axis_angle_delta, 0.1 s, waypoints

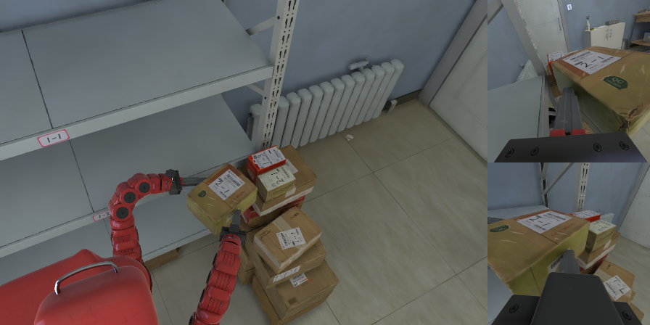R 553 359 938, 57 76 -33, 79 -61 -3, 0. L 499 532 941, 94 -16 -30, -20 -98 -11, 0. Camera 181 -211 2189, 32 49 -81, 89 -46 7

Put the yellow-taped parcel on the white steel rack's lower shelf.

right position: -0.7 8.3 6.5; rotation: 0.21 -0.06 0.98 4.1; gripper: 0.0
left position: -0.7 6.1 6.4; rotation: -0.03 -0.15 0.99 2.3
